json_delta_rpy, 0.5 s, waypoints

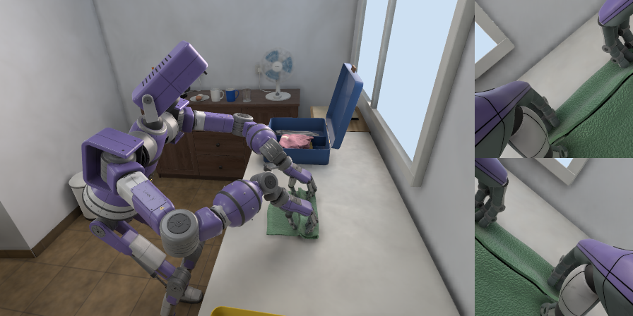R 635 -89 22, 10 0 -100, 98 15 10, 27, tips 15 25 124, 21 66 125, 4 66 125, -12 61 121. L 632 76 20, 10 0 -100, -99 12 -10, 30, tips 15 -24 124, 21 -68 125, 4 -69 125, -12 -64 121. Base. Camera 631 -801 690, -24 84 -49, 97 23 -7

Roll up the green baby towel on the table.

{"right": {"position": {"x": -4.9, "y": 0.1, "z": 15.7}, "rotation": {"roll": 0.2, "pitch": 0.7, "yaw": 0.0}, "grip": 0.34, "thumb": {"thumb_x": 0.0, "thumb_y": -2.1, "thumb_z": 0.0}, "index": {"index_x": 0.0, "index_y": 5.1, "index_z": 0.0}, "middle": {"middle_x": 0.0, "middle_y": 4.7, "middle_z": 0.0}, "ring": {"ring_x": 0.0, "ring_y": 10.0, "ring_z": 0.0}}, "left": {"position": {"x": -4.8, "y": -0.3, "z": 17.0}, "rotation": {"roll": 0.2, "pitch": 0.8, "yaw": 0.0}, "grip": 0.35, "thumb": {"thumb_x": 0.0, "thumb_y": 1.3, "thumb_z": 0.1}, "index": {"index_x": 0.0, "index_y": -3.0, "index_z": 0.2}, "middle": {"middle_x": 0.0, "middle_y": -1.6, "middle_z": 0.0}, "ring": {"ring_x": 0.0, "ring_y": -7.5, "ring_z": 0.0}}, "base": {"forward": -0.1, "left": 0.0, "turn_left": 0.0}}
